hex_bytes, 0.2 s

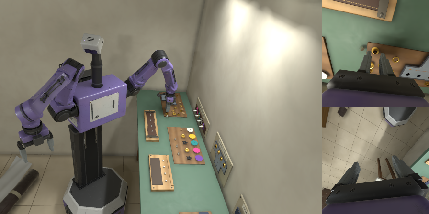R -413 763 720, 0 100 0, 72 0 69, 94. L 182 1044 1561, 0 100 0, -10 0 100, 26. Base. Camera 1099, 7 55 83, 99 -12 0

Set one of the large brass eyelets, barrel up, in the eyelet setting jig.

8008008008008008000008007F389E8038007E5B92800800800
